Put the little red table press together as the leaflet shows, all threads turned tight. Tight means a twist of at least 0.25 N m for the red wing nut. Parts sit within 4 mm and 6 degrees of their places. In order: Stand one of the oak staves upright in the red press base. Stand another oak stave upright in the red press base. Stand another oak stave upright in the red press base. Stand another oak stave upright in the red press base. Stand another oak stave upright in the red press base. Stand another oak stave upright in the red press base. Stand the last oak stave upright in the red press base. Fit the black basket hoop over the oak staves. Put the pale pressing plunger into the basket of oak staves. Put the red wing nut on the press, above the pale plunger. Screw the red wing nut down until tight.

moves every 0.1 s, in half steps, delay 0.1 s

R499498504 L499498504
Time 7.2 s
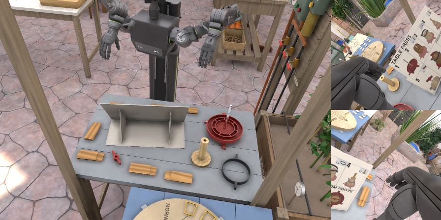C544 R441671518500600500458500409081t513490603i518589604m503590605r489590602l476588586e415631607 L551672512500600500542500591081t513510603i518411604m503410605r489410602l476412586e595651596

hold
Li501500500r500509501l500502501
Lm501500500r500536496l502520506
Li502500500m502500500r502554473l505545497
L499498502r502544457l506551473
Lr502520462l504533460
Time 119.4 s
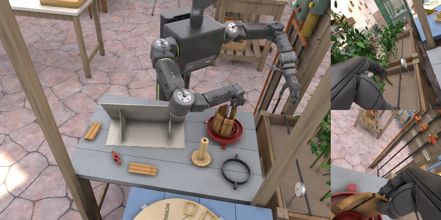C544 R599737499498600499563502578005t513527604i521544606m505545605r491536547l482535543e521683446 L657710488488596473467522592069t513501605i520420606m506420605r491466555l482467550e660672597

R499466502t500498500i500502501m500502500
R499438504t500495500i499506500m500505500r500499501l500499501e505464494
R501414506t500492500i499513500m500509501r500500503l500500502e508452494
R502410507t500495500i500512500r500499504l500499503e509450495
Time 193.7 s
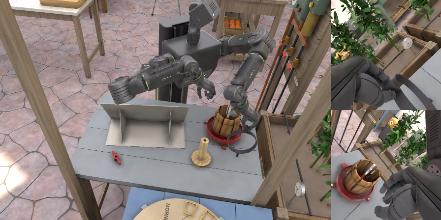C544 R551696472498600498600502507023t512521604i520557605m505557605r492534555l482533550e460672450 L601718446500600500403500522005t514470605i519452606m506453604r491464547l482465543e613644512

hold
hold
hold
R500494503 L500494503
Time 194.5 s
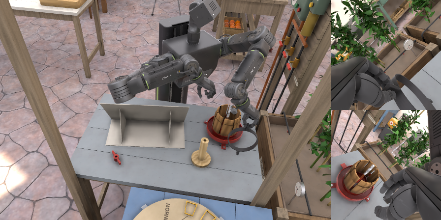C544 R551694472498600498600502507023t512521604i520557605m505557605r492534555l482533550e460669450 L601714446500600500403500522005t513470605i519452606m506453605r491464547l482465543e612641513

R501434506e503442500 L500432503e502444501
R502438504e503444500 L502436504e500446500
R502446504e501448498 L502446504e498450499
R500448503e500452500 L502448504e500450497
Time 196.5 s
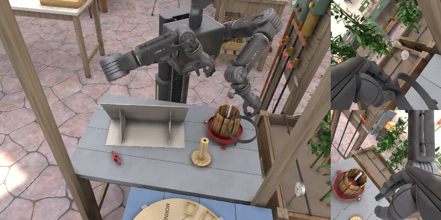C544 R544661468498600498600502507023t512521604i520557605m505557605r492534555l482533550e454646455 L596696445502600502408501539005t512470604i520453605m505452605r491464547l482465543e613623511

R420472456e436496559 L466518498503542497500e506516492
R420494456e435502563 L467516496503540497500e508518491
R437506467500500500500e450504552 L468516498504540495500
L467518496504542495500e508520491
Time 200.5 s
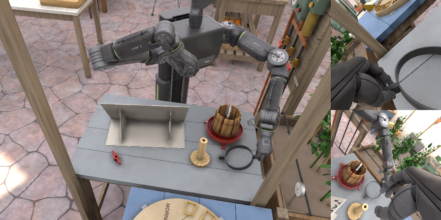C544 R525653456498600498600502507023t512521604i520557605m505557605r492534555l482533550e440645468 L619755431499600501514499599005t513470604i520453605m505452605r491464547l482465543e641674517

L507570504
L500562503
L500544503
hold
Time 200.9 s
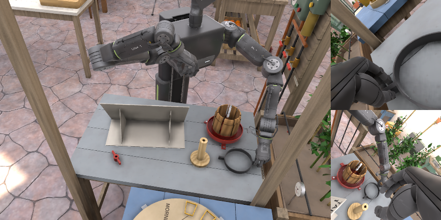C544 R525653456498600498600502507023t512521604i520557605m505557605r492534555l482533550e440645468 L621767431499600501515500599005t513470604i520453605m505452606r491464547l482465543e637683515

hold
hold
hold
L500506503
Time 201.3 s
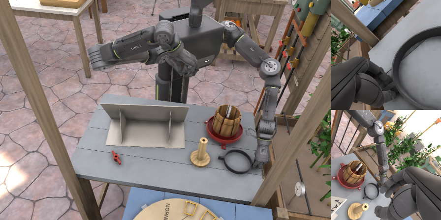C544 R525653457498600498600502507023t512521604i520557605m505557605r492534555l482533550e440645468 L621770431499600500514500599005t513470604i520453605m505452605r491464547l482465543e636685515

hold
R503498503
R505498504
R506498505
hold
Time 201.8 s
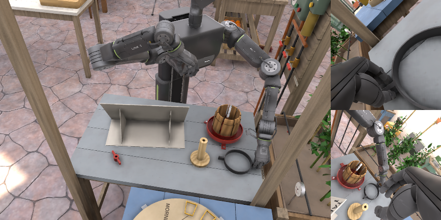C544 R525653457498600498600502507023t512521604i520557605m505557605r492534555l482533550e440645468 L621770431499600500514500599005t513470604i520453605m505452605r491464547l482465543e636685515

Lt502479491i497512495
hold
hold
R522540495498486499500t500498500i500503500m500502500
R543580489497472497500
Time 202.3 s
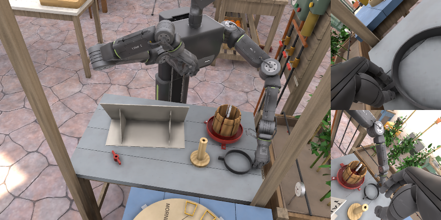C544 R526653457498600498600502507023t512521604i520557605m505557605r492534555l482533550e440644467 L621770431499600500514500599005t513470604i520453605m505452605r491464547l482465543e636685515

R559614484495460496500m500502500
R564624482494456495500
R565626483495456493500e533500465
R565626483495456493500e547494458
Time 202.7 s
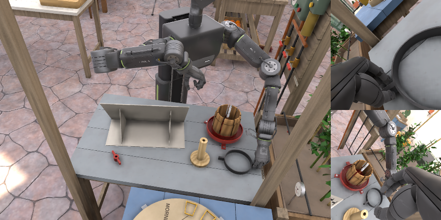C544 R535671454501600496596500529027t512520604i520560605m505559605r492534555l482533550e443646464 L621770431499600500514500599005t513470604i520453605m505452605r491464547l482465543e636685515

R564626482495456493500e556492453
R564626482494456495500e567498446
R564628482492456494500e575508443
R564628482494456492500e584514442
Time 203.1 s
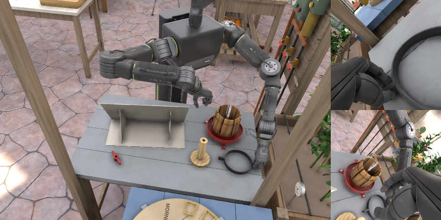C544 R546692451505600495586499552028t512520604i520560605m505560605r492534555l482533550e452645456 L621770431499600500514500599005t513470604i520453605m505452605r491464547l482465543e636685515

R564628482494456492500
R564626482495456493500
R565626483494456495500
R566626482494456495500e605558454
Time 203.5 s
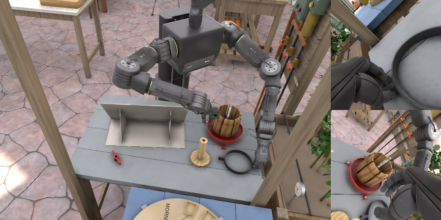C544 R556713447510599494570498572028t512520604i520560605m505560605r492534555l482533550e467648447 L621770431499600500514500599005t513470604i520453605m505452605r491464547l482465543e636685515

R566626482494456492500e610570460
R565626481494456492500e606576471
R564626482494456492500e612586480
R564628482494456495500e616592491
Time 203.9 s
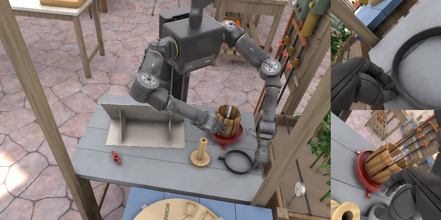C544 R567734444514599495549498587028t512520604i520560605m505560605r492534555l482533550e484659440 L621770430499600500514500599005t513470604i520453605m505452605r491464547l482465543e636685515

R565626483494456495500e616596504
R561620482494458495500e618594514
R544586490494470495500
hold
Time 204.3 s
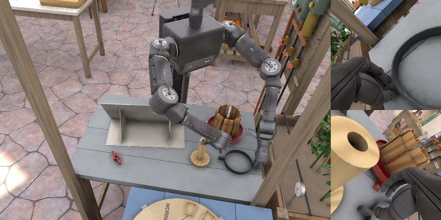C544 R578755441518598497526499597028t512520604i520560605m505560605r492534555l482533550e503675440 L621770430499600500514500599005t513470604i520453605m505452605r491464547l482465543e636685515

R508512499497494497500
hold
hold
hold
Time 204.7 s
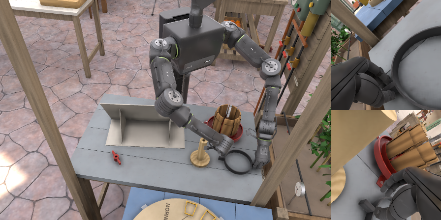C544 R579759441520598496521500598028t512520604i520560605m505560605r492534555l482533550e509679441 L621770431499600500515500599005t513470604i520453605m505452605r491464547l482465543e636685515

hold
hold
R500500500
hold
hold
R499500502 Lt501479491m500510495
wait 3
R500520500
R500542500
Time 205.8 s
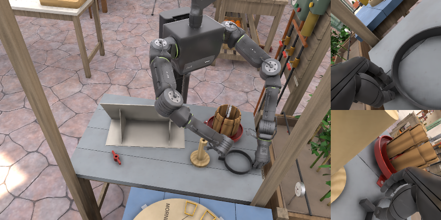C544 R579759441520598496521500598028t512520604i520560605m505560605r492534555l482533550e509679441 L621770431499600500514500599005t512470604i520453605m505452605r491464547l482465543e636685515

R501560498500498500500
R500562500
R500544500
R502524501
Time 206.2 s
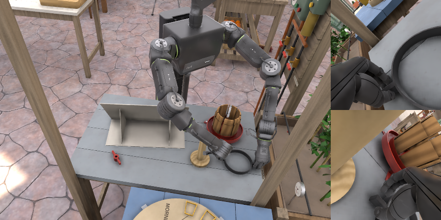C544 R580768440520598496521499598028t512520604i520560605m505560605r492534555l482533550e511685443 L621770431499600500514500599005t512470604i520453605m505452605r491464547l482465543e636685515

hold
Rt501502500i500498500m500497500
Rt501504500i500496500m500495500
R499498502m500495500
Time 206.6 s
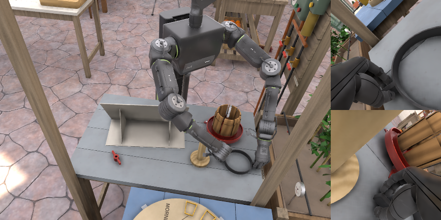C544 R580770440520598496521500598027t512520604i520559605m505559605r492534555l482533550e512687444 L621770431499600500514500599005t512470604i520453605m505452605r491464547l482465543e636685515

Rt500503500i500496500m500495500
Rt500503500i500496500m500495500
Ri500496500m500495500
Rt500503500i500496500m500495500
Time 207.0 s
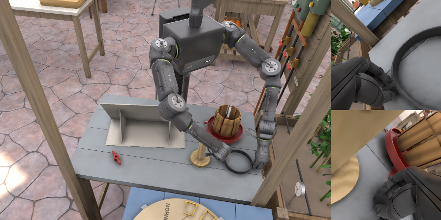C544 R580770440520598496521500598017t513524604i520554605m505552605r492534555l482533550e512687444 L621770431499600500514500599005t512470604i520453605m505452605r491464547l482465543e636685515

Ri500496500m500495500
Rt500503500i500496500m500495500
Rt500503500i500496500m500500499
Rt500499500i500495500m500501499
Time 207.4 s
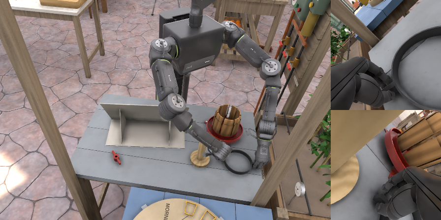C544 R580770440520598496521500598009t513527604i520549605m505547606r492534555l482533550e512687444 L621770431499600500514500599005t512470604i520453605m505452605r491464547l482465543e636685515

Ri500495500
Rt500503499i500499499m500498499
Rt501513497i499497498m500494498r500500499l500500499
Rt502521493i498494497m499491496r500500497l500500498
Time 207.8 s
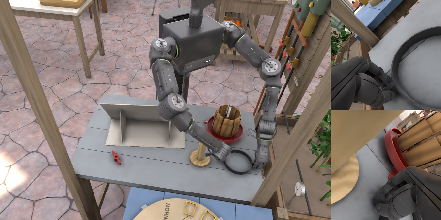C544 R580770440520598496521500598008t513526604i520546605m505547605r492534555l482533550e512687444 L621770431499600500514500599005t512470604i520453605m505452605r491464547l482465543e636685515

Rt502521492i498491496m499491496
Ri498490496m499490495l501500498
Rt502518493r500500498l501500498
Rr500500498 Lt503479491
Rr500500498l500500498
hold
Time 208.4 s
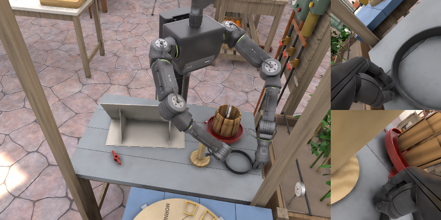C544 R580770440520598496521500598005t513529604i520547605m505547605r492534550l483533546e512687444 L621770431499600500514500599005t513470604i520453605m505452605r491464547l482465543e636685515

Rr499500498l500500498
hold
R499488502 L498492506
R500466503r500501498l500501499e496474492 L498472506
R499442504e489458486 L498446509
R498422509e480446484 L496424512
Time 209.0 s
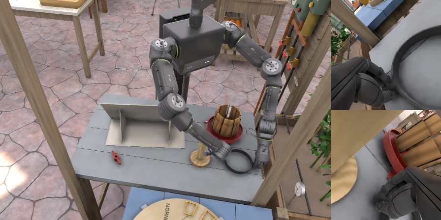C544 R580767440520598496520500598005t513529604i520547605m505547605r492534548l482534544e512686444 L621768431499600500514500599005t513470604i520453605m505452605r491464547l482465543e636684515

R496412517e474444484 L494410521
R494404523e474444484 L491404526500498500500
R494400529500498500500e475440487 L493400531
R494396529e472438490 L492398532
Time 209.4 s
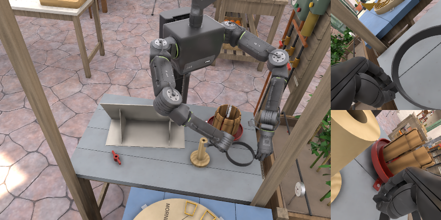C544 R579753443520598496521500598005t513529604i520546605m505547605r492535547l482534544e507676441 L620754433500600500514500599005t513470604i520453605m505452605r491464547l482465543e642673518

R495394532e474440494 L492396535e528424533
R493394533 L491396536
R493396533e474440500 L491396536
R493398533e479444501 L491398536
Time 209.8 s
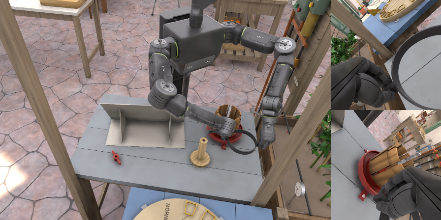C544 R578736448520598496520500598005t513529604i520546605m505547605r492535547l482534544e501665439 L619737439500600500513500599005t513470604i520453605m505452605r491464547l482465543e648660524

R492402538502498501500e482446503 L491402539500498500500
R492410542e483450505 L489410545
R490422551 L487422554
R489432558500498500500 L486434561
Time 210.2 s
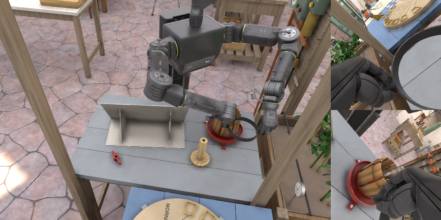C544 R577722453520598496519500598005t513529604i520546605m505547605r492535547l482534544e497656439 L618723444500600500513500599005t513470604i520453605m505452605r491464547l482465543e651650531

R488444568 L485446573503498500500
R487458577501496498500 L484458580
R485470585e493478505 L482472591500496500500
R483482594500496500500e496476505 L482484599
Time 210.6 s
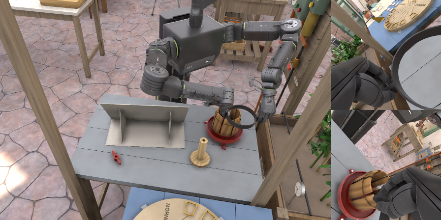C544 R575712463520598496518500598005t513529604i520546605m505547605r492535547l482534544e493650440 L616713455500600500511500599005t512470604i520453605m505452605r491464547l482465543e655644540

R480492597e503476505 L481494603
R482500599500496500500e512480504 L479500602502498501500
R482510589e516490503 L480512594
R485520575e520496501 L482522579503498500500
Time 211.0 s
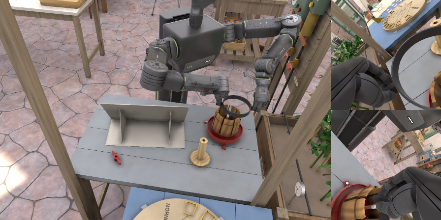C544 R571710481520598496516501599005t513529604i520546605m505547605r492535547l482534544e493646441 L613711473500600499509501600005t512470604i520453605m505452605r491464547l482465543e659644553

R489536558e523506498 L486538561503498500500
R492550538e522516495 L490552541
R495562522e523526493 L494564523
R497570510e528534494 L496572512
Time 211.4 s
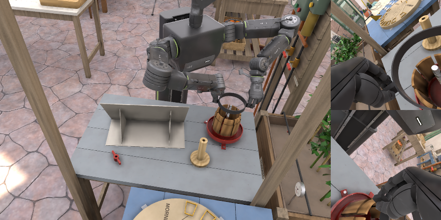C544 R569717490520598497515500599005t513529604i520546605m505547605r492535547l482534544e496645441 L611717483500600500508500600005t512470604i520453605m505452605r491464547l482465543e661648559

R499562504500498500500e519532492 L496564505
Re514522496 L496542502
hold
R499502502
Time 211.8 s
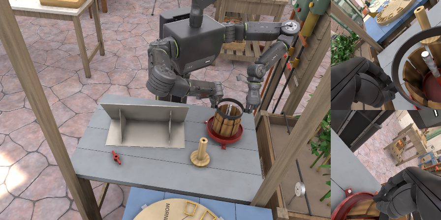C544 R569726490520598497514500599005t513529604i520546605m505546605r492535547l482534544e500650440 L611727483499600500508500600005t512470604i520453605m505452605r491464547l482465543e662654558

Rt500519493m499490495r500501499l500501499
hold
hold
R500504500497500497500 L497504500497500497500
R498510499495500496500 L497508500495500496500
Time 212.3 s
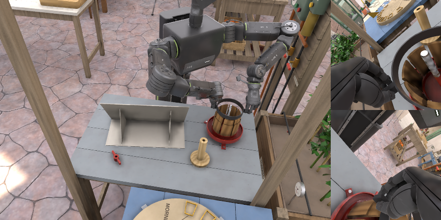C544 R569726490520598497514500599005t513529604i520546605m504546605r492535547l482535543e500650440 L611727484500600500508500600005t512470604i520453605m505452605r491464547l482465543e662654557

R498516499 L497514500
R500518500 L497518500
R500518500 L497520500
R500518500 L497520500
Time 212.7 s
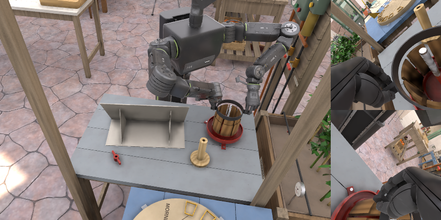C544 R569728490521598495514502599005t513529604i520546605m504546605r492536547l482535543e500651440 L611728483501600498508502600005t512470604i520453605m505452605r491464547l482465543e662656557

R500518500 L496520502
R499518502 L496520502
R499512502e506506499
Re507498501
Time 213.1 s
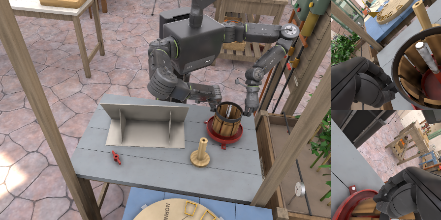C544 R569732490521598495514502599005t513529604i520546605m504546605r492536547l482535543e501653440 L611732483501600498508502600005t512470604i520453605m505452605r491464547l482465543e662659556

L497502500
hold
hold
R500502500 L497506500
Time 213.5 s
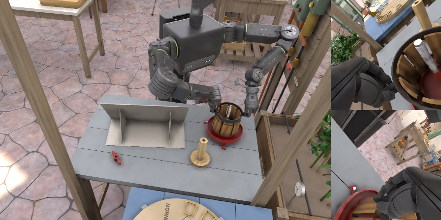C544 R569733490521598495514502599005t513529604i520546605m504546605r492536547l482535543e502653440 L611733483501600498508502600005t512470604i520453605m505452605r491464547l482465543e662659556

R500508500 L497512500
R500512500 L497516500
R500512500 L497516500e499506492
R500512500 L497516500e499506492
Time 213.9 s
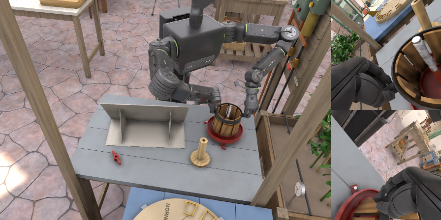C544 R569735490521598495514502599005t513529604i520546605m504546605r492536547l482535543e502654440 L611735483501600498508502600005t512470604i520453605m505452605r491464547l482465543e662660556

R500512503499502502500t500514495i499493497m500492496 L496516502499500502500t503484494i498509497m500508496e498510493
Rt500505499i500498499m500497499 Lt501494499i499503499m500503499
Rt500499500i500501500m500501500 Lt500501500i500499500m500499500
R500498500498500499500t500499500i500501500 L499500502t500501500
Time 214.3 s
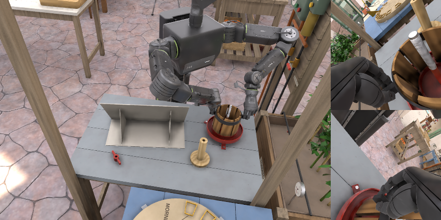C544 R569737490520598495515502599006t513528604i520547605m504546605r492536547l482535543e504655440 L611737483500600498508502600006t512471605i519453606m506452605r491464547l482465543e662661555

Rt500499500i500502500m500502500 L499500502t500501500i500498500m500498500
Rt500498500i500502500m500502500 Lt500502500i500498500m500498500
Rt500495500i500507500m500507500r500500501l500500501 Lt501505500i500494500m500494500r500501501l500501501
Rt500492500i500510500m501510500r500499503 Lt501509500i500490500m500491500r500500503l500500502
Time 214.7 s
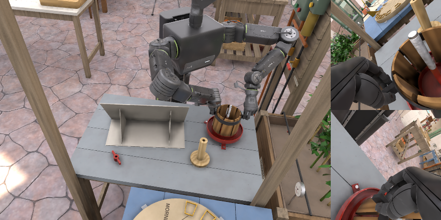C544 R569737490521598494515502599011t513526605i520549605m504549605r492536547l482535543e504655440 L611737483500600498508502600011t512473605i519450606m506449605r491464547l482465543e662662555

Rt500494500r500499506l500499503 Lt501507500r500502505l500501503
Rm501505500r500499505l501497504 Lr500501503
Ri500502500l501498505 Lr501502503l501502504
Rr500500502l500500503 Lr500501503
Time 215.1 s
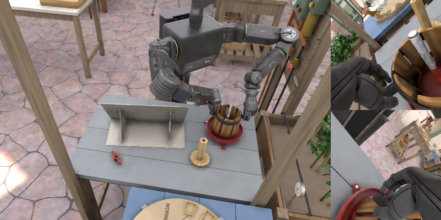C544 R569737490521598494515502599027t513519605i520559605m505559605r492534552l482533546e504655440 L611737483500600498508502600027t513481605i519441606m506441605r491466552l481466546e662662555

Rr500500502l500500502
Lr500500502l500500502
Rr500500502l500500501
R496500502l500500501 L497500500
hold
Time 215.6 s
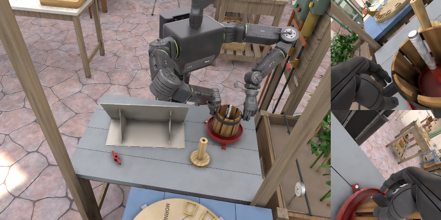C544 R569737490521598494515502599028t513519605i520559605m505559605r492534555l482533549e504655440 L611737483500600498508502600028t513481605i519441606m506441605r492467555l482467550e662662555

hold
L497498500
R497498503
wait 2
R486468501 L504466498500502500500
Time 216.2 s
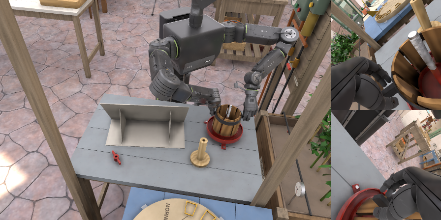C544 R569737490521598494515502599028t513519605i520559605m505559605r492534555l482533550e503655440 L611737483500600498508502600028t513481605i519441606m506441605r492467555l482467550e662662555

R474436500 L509436492t500502500i501498500m500498500
R458412494e430456507 L495424481500508500500t500507500i501492500m500492500
R448410488e416456511 L474436469501512498500t500513500i500487500m500487500
R433416474e396466516 L442460450501520498500e474458430
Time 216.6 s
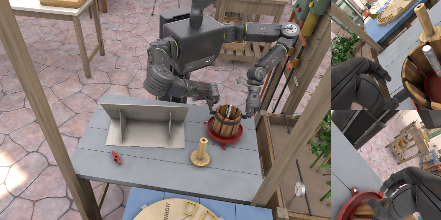C544 R565727490521598494515503599028t513519605i520559605m505559605r492534555l482533550e497650440 L611728481500600498511502599037t513485605i520436606m506436606r492467555l482467550e662657556

R425422462e380480524 L417482437501524498500e463470397
R416426455e370492533 L397496427500530500500e451482380
R410428450e369502540 L389504425500532500500e439492378
R408430448e373510549 L386506425500532500500e431496382
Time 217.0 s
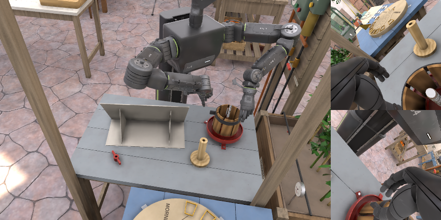C544 R553714483521598494515502599028t513519605i520559605m505559605r492534555l482533550e478645444 L598725470501600499525501597054t513494605i520428606m506428605r492467555l482467550e657651542

R413434452e386516551 L384508426502532501500e423498386
R438452468 L384508426502532501500e417502393
R467474483 L384508424502532501500e406498400
L387508423499532502500e410518411
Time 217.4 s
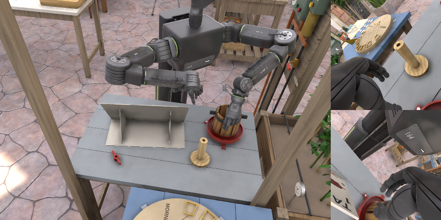C544 R539704475522597494515502599028t513519605i520559605m505559605r492534555l482533550e458648452 L579726457500600500542499591054t513494605i520428606m506428605r492467555l482467550e645650522

L387508423499532502500e408528420
L389506425499532502500e407540427
L392506430499530502500e405540436
L421504451499522502500
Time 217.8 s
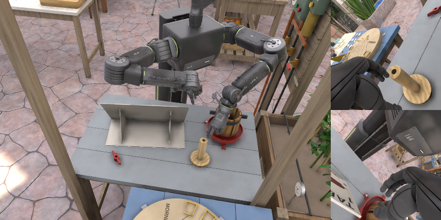C544 R539704475521598495515502599028t513519605i520559605m505559605r492534555l482533550e457648452 L560728444500600501558499581054t513494605i520428606m506428605r492467555l482467550e629653507

hold
hold
hold
hold
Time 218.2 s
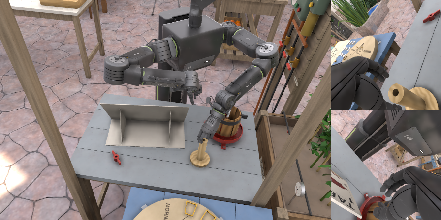C544 R539704475521598495515502599028t513519605i520559605m505559605r492534555l482533550e457648452 L552728439500600501564499577054t513494605i520428606m506428605r492467555l482467550e621656502

hold
hold
hold
L503500503
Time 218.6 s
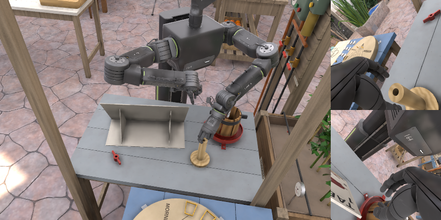C544 R539704475521598495515502599028t513519605i520559605m505559605r492534555l482533550e457648452 L553729439500600501564500577054t513494605i520428606m506428605r492467555l482467550e621656502

hold
hold
hold
hold
L497518503
